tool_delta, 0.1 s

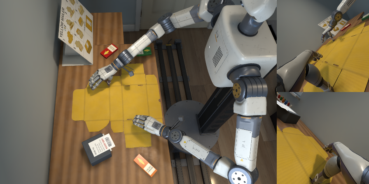R -159 1215 691, -38 89 -27, -72 -46 -51, 96, tips 14 -11 123, 21 106 124, 4 107 126, -12 107 122, -28 105 102. L 94 1216 459, -40 88 24, 75 47 -47, 96, tips 15 13 123, 21 -106 124, 4 -106 125, -13 -107 122, -28 -104 102. Camera 1256, 4 88 47, 100 -5 0

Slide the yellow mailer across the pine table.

R514470485500502498500t501499500i500500500m500499500r500500500l500500500 L533522489501505508500t501499500
